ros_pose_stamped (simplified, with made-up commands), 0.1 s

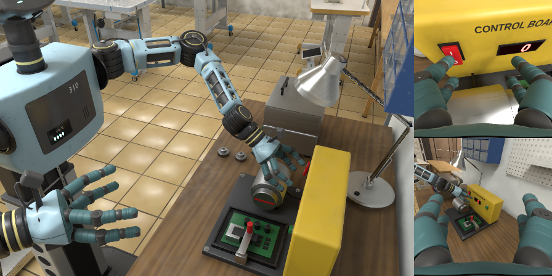R 435 -212 395, 63 77 -7, 77 -62 13, 112, tips 19 -66 131, 19 66 131, -19 66 131, -19 -66 131. L 664 227 150, 81 -13 -57, -16 -99 0, 82, tips 19 49 131, 19 -49 131, -19 -48 131, -19 49 131. Camera 719 -492 796, -32 73 -60, 92 39 -1
right_pose: {position: {x: 0.4350, y: -0.2119, z: 0.3947}, orientation: {x: -0.639, y: -0.357, z: -0.633, w: 0.251}}
right_gripper: {position: 0.1117}
right_thumb: {thumb_x: 0.0186, thumb_y: -0.0658, thumb_z: 0.1312}
right_index: {index_x: 0.0186, index_y: 0.0657, index_z: 0.1312}
right_middle: {middle_x: -0.0186, middle_y: 0.0657, middle_z: 0.1312}
right_ring: {ring_x: -0.0186, ring_y: -0.0657, ring_z: 0.1312}
left_pose: {position: {x: 0.6643, y: 0.2273, z: 0.1502}, orientation: {x: 0.884, y: -0.073, z: 0.460, w: 0.037}}
left_gripper: {position: 0.0816}
left_thumb: {thumb_x: 0.0186, thumb_y: 0.0487, thumb_z: 0.1313}
left_index: {index_x: 0.0186, index_y: -0.0491, index_z: 0.1313}
left_middle: {middle_x: -0.0186, middle_y: -0.0483, middle_z: 0.1308}
left_ring: {ring_x: -0.0186, ring_y: 0.0488, ring_z: 0.1311}

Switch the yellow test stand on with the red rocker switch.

right_pose: {position: {x: 0.4345, y: -0.2115, z: 0.3950}, orientation: {x: -0.638, y: -0.358, z: -0.634, w: 0.250}}
left_pose: {position: {x: 0.6317, y: 0.2266, z: 0.1862}, orientation: {x: 0.884, y: -0.075, z: 0.460, w: 0.038}}
left_gripper: {position: 0.1029}
left_thumb: {thumb_x: 0.0186, thumb_y: 0.0587, thumb_z: 0.1313}
left_index: {index_x: 0.0186, index_y: -0.0600, index_z: 0.1313}
left_middle: {middle_x: -0.0186, middle_y: -0.0595, middle_z: 0.1307}
left_ring: {ring_x: -0.0186, ring_y: 0.0592, ring_z: 0.1311}
